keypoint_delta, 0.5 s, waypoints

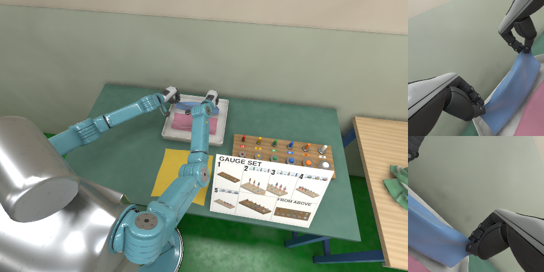R 40 881 735, 26 90 35, 26 -42 87, 0, tips 16 32 124, 21 46 124, 5 46 125. L -159 893 772, 26 91 34, -44 42 -79, 0, tips 15 -36 125, 22 -50 125, 5 -49 124. Base. Camera 1834, -2 86 52, 100 2 0

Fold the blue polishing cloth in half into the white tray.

R495515480500500500500500500t501509498i499493498m500498498 L498512484500500500500500500t501489496i499507497m500500500 B500500500
